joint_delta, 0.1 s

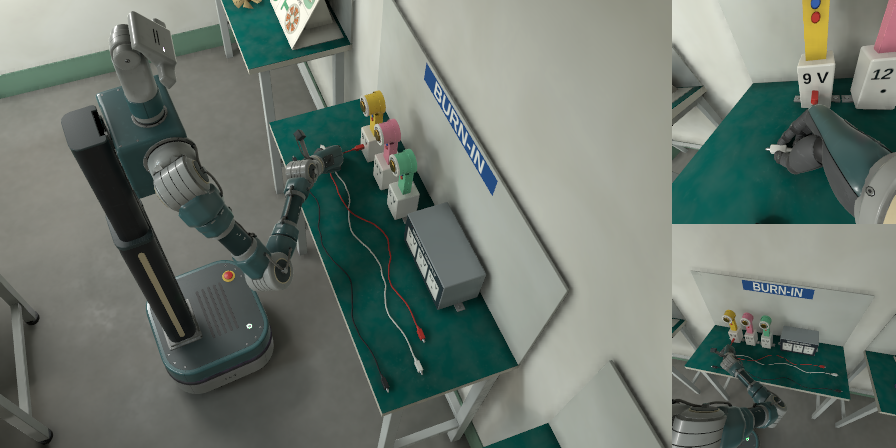R joints 22 27 -54 103 8 -41 90, 519 80 816, 13 72 -68, 99 -16 2, 1, tips 13 34 125, 16 55 126, 7 44 70, -10 40 61, -21 40 55. Torso joints 711. Base. Camera 21 -1095 2396, 22 49 -84, 91 -42 0

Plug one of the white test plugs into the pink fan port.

R499500500499500501500499t505524491i505476489m500500497r500500497l500500498 B500500500
